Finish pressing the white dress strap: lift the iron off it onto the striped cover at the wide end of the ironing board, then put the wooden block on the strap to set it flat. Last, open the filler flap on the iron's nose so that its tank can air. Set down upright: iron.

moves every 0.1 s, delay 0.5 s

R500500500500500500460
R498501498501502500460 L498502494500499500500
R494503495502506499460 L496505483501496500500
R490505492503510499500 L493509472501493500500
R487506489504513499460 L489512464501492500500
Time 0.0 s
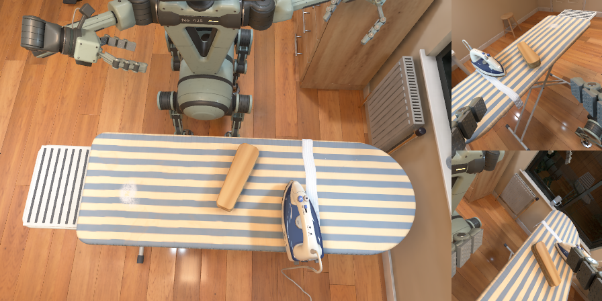C570 R447685383584553513539457419116e360717420 L587693411445550434425505566116e619736495

R486507488505516498460 L488514458501491500500
R484508486506517498460 L488514453501489500500
R483508486506517498460 L487514452502488501500
R483508486505517499460 L487515452502489501500e507496469
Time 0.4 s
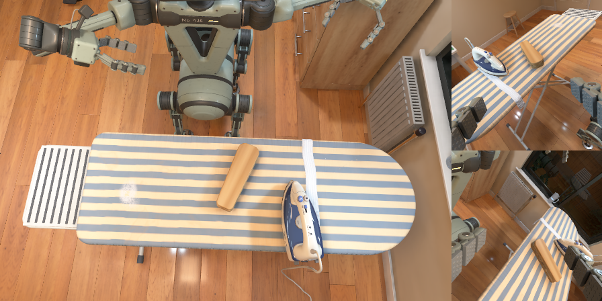C570 R445686382585552508534458415105e359717421 L586695406447551432423505563116e619735494

R483508487505517499460 L487515452501489500500e506498461
R484508487506517498500 L487515452501489500500e505502455
R483508486506518498500 L487516452501488500500
R483508486505518499500 L488515451501488500500
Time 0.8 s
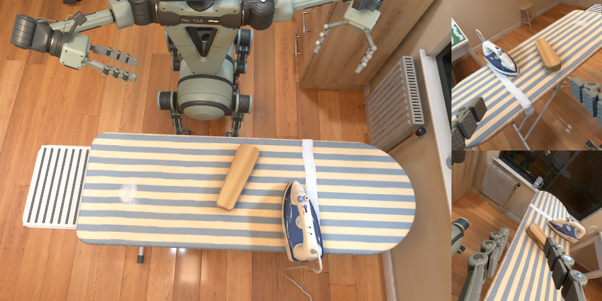C570 R438689376586550492511465407048e354720428 L580701387458553426414503551116e620732489

R483508486505517499500 L488515452501489500500
R483509486506517498500 L487515452501489500500
R483509486506517498500 L487515452501488500500e486509444
R483508487506517498500 L487514452501488500500
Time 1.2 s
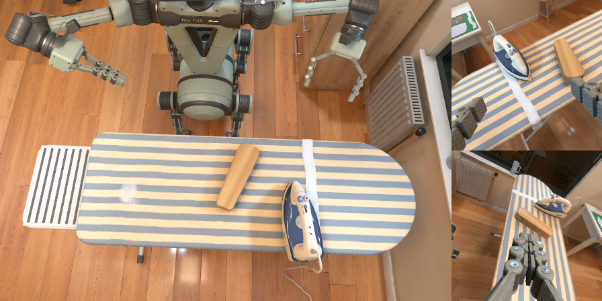C570 R431692370583549473484474405000e349723437 L574707366471555422407502536116e623731472

R483507487505518498500 L487514452501489500500
R483508487505518499500 L488515452501489500500
R483509487506517499500 L489514456501489500500
R483508487506517498500 L490512462501490500500
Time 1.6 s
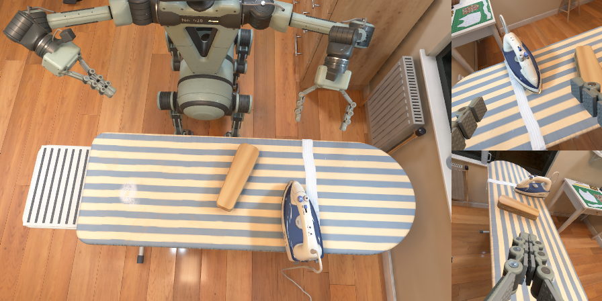C570 R423696364575550456459483411000e346724443 L568714345484557420402501520116e620737444

R484508488505516498500 L491510468500492500500
R486507489504514499500e500495503 L494508474500494500500
R488505491504511499500 L496505484500496500500
R491504493503509499500 L498501494
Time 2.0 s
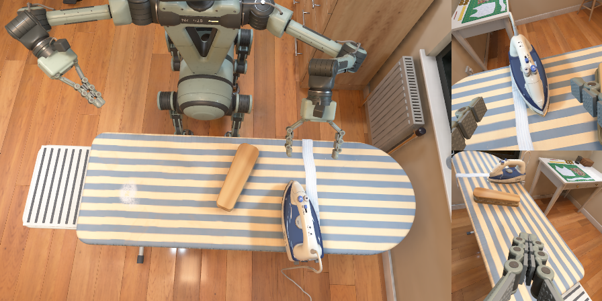C570 R415700358562553442436491424000e345725447 L563721324497559420400500504116e611739422

R494503496502506500500 L500500499
hold
R500500500500501500500
hold
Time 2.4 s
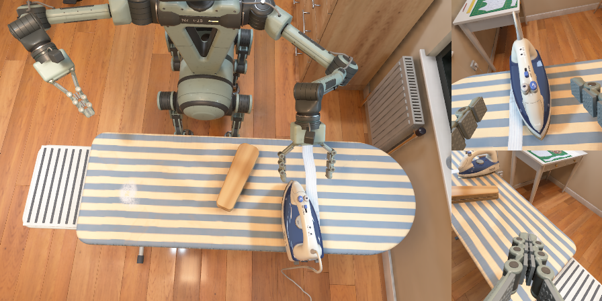C570 R409703353549556433420498440000e344724449 L559725311506561421400500493116e602740410

R500500500 L500500500500500500460
L501503496500500500460
L502508489500500500460
L503514481500499499460
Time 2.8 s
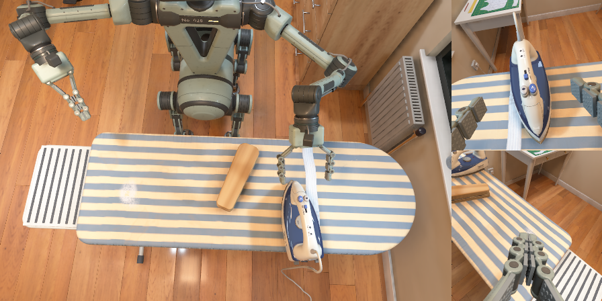C570 R406704351544557431416500446000e344724449 L559725310507560420400500492116e600740409

L504519475500499499462
L503521473
L504522473
L503519476499500499500
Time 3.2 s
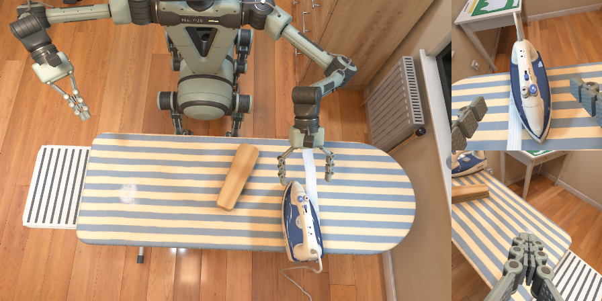C570 R406704351544557431416500446000e344724449 L559726309507560420400500492111e600740409

L502516480
L501512486
L502508491
L501504495
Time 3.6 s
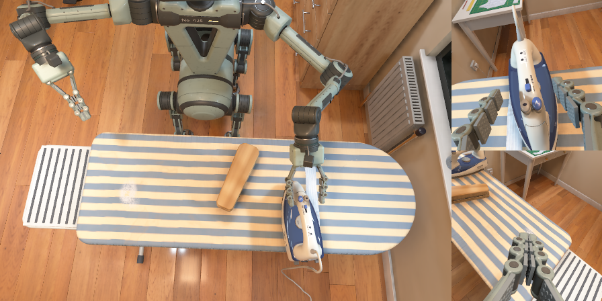C570 R407704351544557431416500446000e344724449 L561735298508561421400501491075e597743406

L500501498
hold
hold
hold
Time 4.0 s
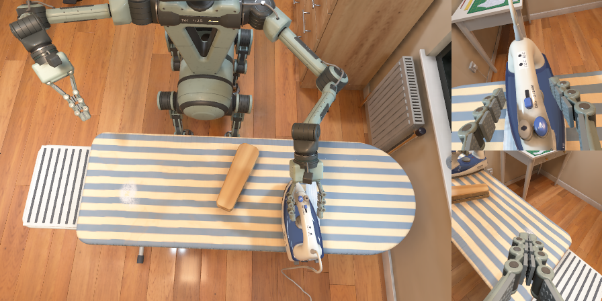C570 R406704351544557431416500446000e344724449 L562741290508560421400502491068e594745403

L500500500500500500460
L500500500500500500460
L500500500500500500460
hold
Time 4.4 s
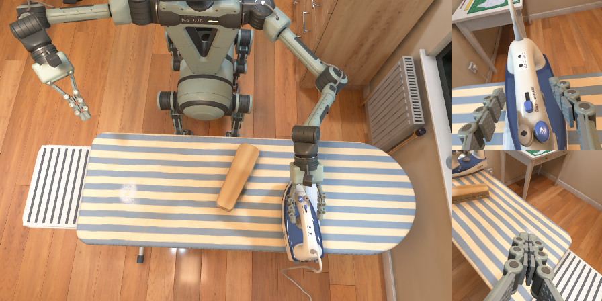C570 R406704351544557431416500446000e344724449 L562742289508560420400502491068e594746403

hold
L500500500500500500460
L500500500500500500460
L501500500500499500464
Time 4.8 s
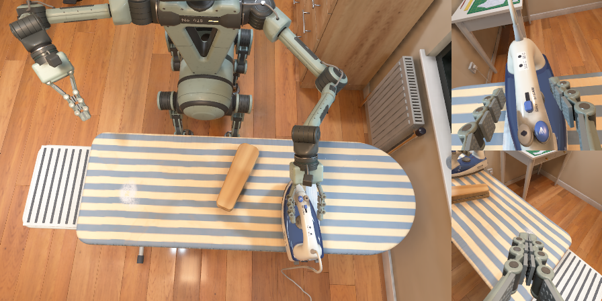C570 R406704351544557431416500446000e344724449 L562742289508560420400502491068e594746403

hold
L501497500
L501491500500500500500
L501482500
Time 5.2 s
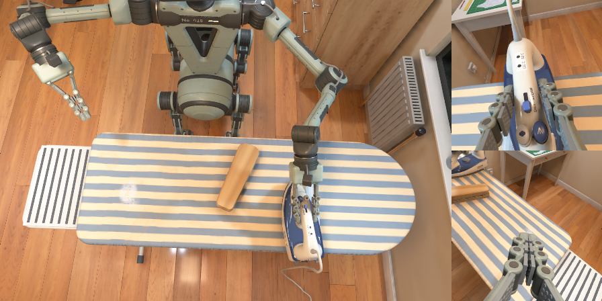C570 R406704351544557431416500446000e344724449 L561742289508560420400502491035e594746403

L499471500
L496463502
L493460505
L492466504
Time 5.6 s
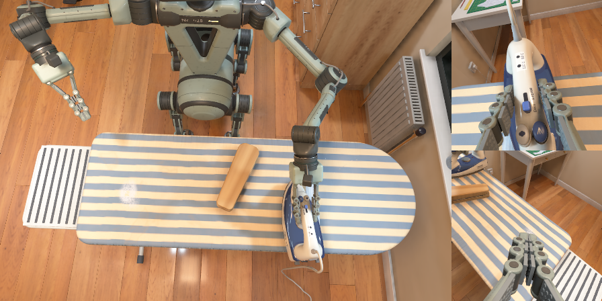C570 R407704351544557431416500446000e344724449 L562742289509560421400502491035e594746402

L492473503
L493483503
L497490503
hold
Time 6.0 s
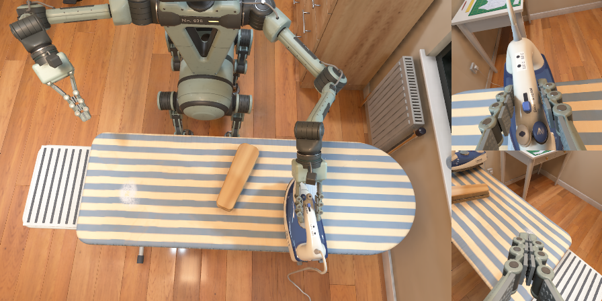C570 R407704351544557431416500446000e344724449 L561732288508561421400502491035e591741400

hold
L500496502498500500500
L500496502
hold
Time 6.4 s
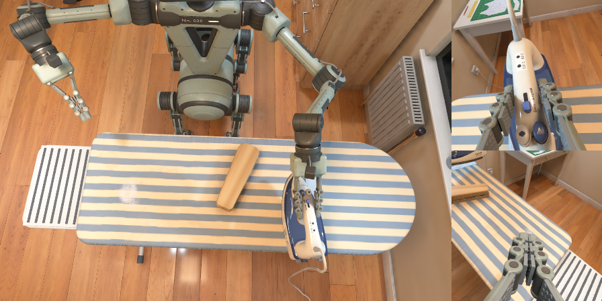C570 R407704351544557431416500446000e344724449 L558723289508561421400502491035e588736397

L495495503
L485495505498502500500
L473494507498505500500
L462494509499507500500
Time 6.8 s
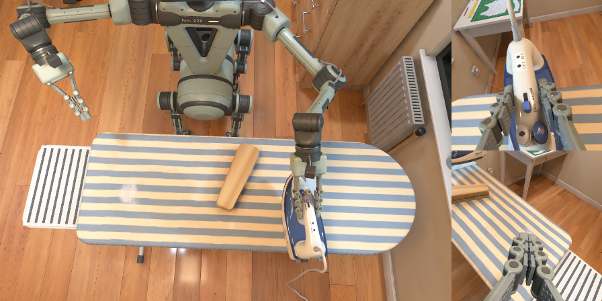C570 R407704351544557431416500446000e344724449 L558723289508561421400501491035e588736397

L455494511499507500500
L451495513498508500500
L450495513498508500500
L450495513499508500500
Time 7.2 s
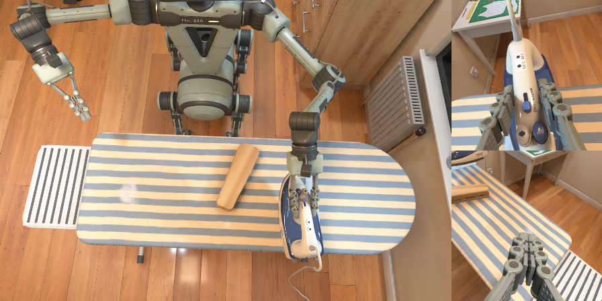C570 R407704351544557431416500446000e344724449 L554723290507560420400501493035e588736397

L449494513499509500500
L449494513498509500500
L450494513498508500500
L450495513499508500500
